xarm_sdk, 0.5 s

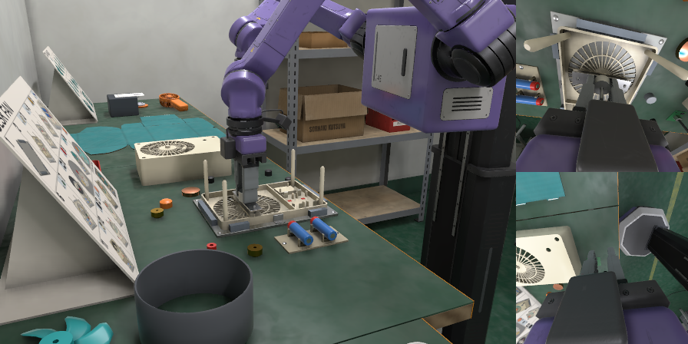R 428 -199 917, 0 0 -100, -97 -26 0, 22. L 489 154 841, 0 0 -100, 20 -98 0, 29. Base. Camera 606 964 1163, -16 -93 -32, -98 17 -1
right.set_servo_cartesian([428.3, -199.1, 917.4, 180.0, -0.2, -75.1])
right.set_gripper_position(199)
left.set_servo_cartesian([489.1, 154.5, 840.7, 179.8, 0.2, 11.8])
left.set_gripper_position(265)
base.move(0.0, 0.0, 0.0)

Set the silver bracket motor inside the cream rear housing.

right.set_servo_cartesian([428.1, -198.9, 917.5, 180.0, -0.2, -75.1])
left.set_servo_cartesian([489.2, 154.3, 831.1, 179.8, 0.1, 11.8])
left.set_gripper_position(383)
